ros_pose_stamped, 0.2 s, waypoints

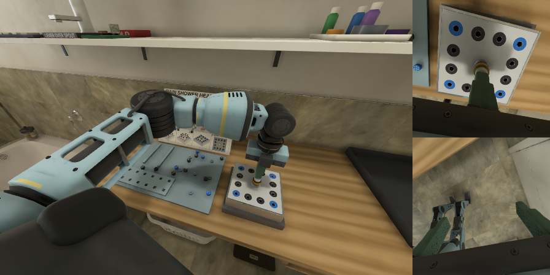R 315 -387 316, 0 0 -100, 0 -100 0, 110. L 535 67 128, 0 0 -100, 22 -98 0, 0. Base. Head 32 36. Camera 164 46 517, 69 43 -59, 53 -85 0
right_pose: {position: {x: 0.3146, y: -0.3866, z: 0.3163}, orientation: {x: 1.000, y: 0.001, z: 0.000, w: 0.000}}
right_gripper: {position: 0.1100}
left_pose: {position: {x: 0.5353, y: 0.0669, z: 0.1284}, orientation: {x: -0.994, y: -0.110, z: 0.001, w: 0.001}}
left_gripper: {position: 0.0000}
base: {forward: 0.0000, left: 0.0000, turn_left: 0.000}
head: {pan: 0.559, tilt: 0.627}

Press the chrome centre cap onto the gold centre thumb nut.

right_pose: {position: {x: 0.3147, y: -0.3865, z: 0.3160}, orientation: {x: 1.000, y: 0.001, z: 0.000, w: 0.000}}
left_pose: {position: {x: 0.5354, y: 0.0669, z: 0.1174}, orientation: {x: -0.994, y: -0.110, z: 0.002, w: 0.001}}
